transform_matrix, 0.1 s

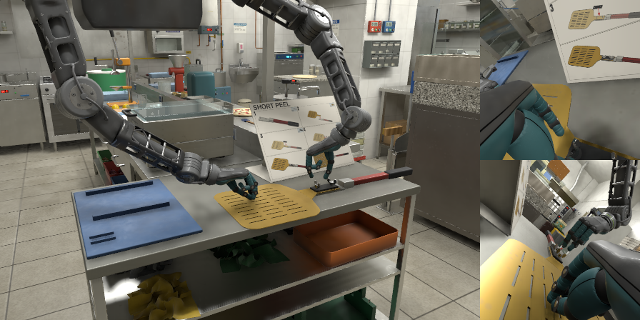R 183 244 17, 24 47 -85, 18 84 52, 0, tips 15 45 123, 24 51 125, 6 51 125, -10 41 59. L 250 468 65, -1 -1 -100, 76 65 -1, 19, tips 15 -21 124, 15 -67 126, 6 -44 74, -10 -41 66. Base. Camera 1094 -365 484, -81 51 -30, 53 85 -1
right matrix: -0.953 0.178 0.244 0.183 0.277 0.838 0.470 0.244 -0.121 0.516 -0.848 0.017; gripper: 0.000; thumb: 0.015 0.045 0.123; index: 0.024 0.051 0.125; middle: 0.006 0.051 0.125; ring: -0.010 0.041 0.059
left matrix: -0.649 0.761 -0.006 0.250 0.761 0.649 -0.005 0.468 0.000 -0.008 -1.000 0.065; gripper: 0.019; thumb: 0.015 -0.021 0.124; index: 0.015 -0.067 0.126; middle: 0.006 -0.044 0.074; ring: -0.010 -0.041 0.066
base: 0.000 0.000 0.000

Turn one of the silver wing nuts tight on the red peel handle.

right matrix: -0.953 0.178 0.244 0.183 0.276 0.840 0.468 0.244 -0.122 0.513 -0.850 0.015; thumb: 0.016 0.053 0.120; index: 0.022 0.045 0.123; middle: 0.006 0.047 0.123; ring: -0.010 0.042 0.057
left matrix: -0.569 0.822 -0.011 0.251 0.822 0.569 -0.003 0.467 0.004 -0.011 -1.000 0.062; gripper: 0.010; thumb: 0.015 -0.028 0.124; index: 0.015 -0.062 0.125
